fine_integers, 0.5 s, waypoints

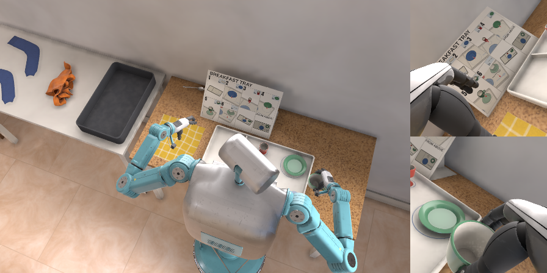R 339 -327 104, 4 32 -95, 99 15 9, 67, tips 15 4 126, 21 86 126, 4 84 125. L 348 371 192, 23 -11 -97, -88 40 -26, 96, tips 15 12 123, 21 -106 124, 4 -106 125. Base. Camera -419 -98 1847, 41 20 -89, 36 -93 -4
33949,-32680,10385,-19012,-22324,-4013,6651,1532,359,12590,2056,8609,12565,353,8411,12494,34830,37069,19249,-16103,25131,-3273,9600,1514,1196,12310,2119,-10564,12425,410,-10618,12530,0,0,0

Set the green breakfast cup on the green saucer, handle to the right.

40780,-23699,10757,-15444,-24542,-3575,5158,1533,3759,12290,1996,6048,12257,419,6953,12239,34830,37095,19225,-16099,25130,-3290,9600,1512,1195,12311,2123,-10563,12425,410,-10617,12530,-16,-22,-1
